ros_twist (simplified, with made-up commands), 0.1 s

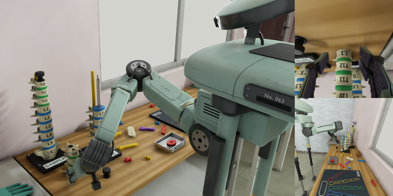R 564 281 49, 64 -9 -76, 13 99 0, 65. Base. Camera -213 674 720, 68 -62 -39, -66 -75 3

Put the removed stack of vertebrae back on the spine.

twist: {linear: {x: 0.007, y: -0.005, z: -0.012}, angular: {x: 0.00, y: 0.00, z: 0.00}}
gripper: {position: 0.065}
cmd_vel: {linear: {x: 0.000, y: 0.000}, angular: {z: 0.00}}
